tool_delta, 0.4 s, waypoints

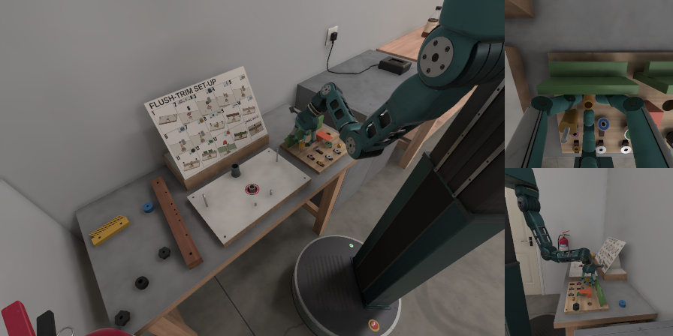R 196 677 801, -4 100 5, 99 3 16, 26, tips 0 -21 152, 18 10 152, -18 11 153. Base. Camera 709, -3 72 69, 100 5 0

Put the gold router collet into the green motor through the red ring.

R500500501500500500491t500504500i496498500m505497500 B500500500
